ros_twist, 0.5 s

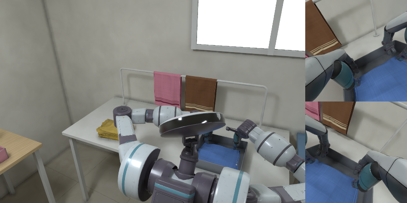R 765 -106 870, 2 16 -99, 100 7 3, 18, tips 21 39 153, 30 77 154, 5 77 155. L 759 70 868, 3 -16 -99, -100 2 -3, 18, tips 21 -39 153, 30 -77 154, 6 -77 154. Base. Camera -554 -242 1816, 78 43 -44, 46 -88 -4

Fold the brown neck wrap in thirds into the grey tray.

right_twist: {linear: {x: 0.003, y: -0.001, z: 0.064}, angular: {x: 0.00, y: 0.13, z: 0.00}}
right_gripper: {position: 0.018}
right_thumb: {thumb_x: 0.000, thumb_y: 0.000, thumb_z: 0.000}
right_index: {index_x: 0.000, index_y: 0.000, index_z: 0.000}
right_middle: {middle_x: 0.000, middle_y: 0.000, middle_z: 0.000}
left_twist: {linear: {x: 0.003, y: -0.002, z: 0.064}, angular: {x: -0.01, y: 0.13, z: 0.00}}
left_gripper: {position: 0.018}
left_thumb: {thumb_x: 0.000, thumb_y: 0.000, thumb_z: 0.000}
left_index: {index_x: 0.000, index_y: 0.000, index_z: 0.000}
left_middle: {middle_x: 0.000, middle_y: 0.000, middle_z: 0.000}
cmd_vel: {linear: {x: 0.000, y: 0.000}, angular: {z: 0.000}}
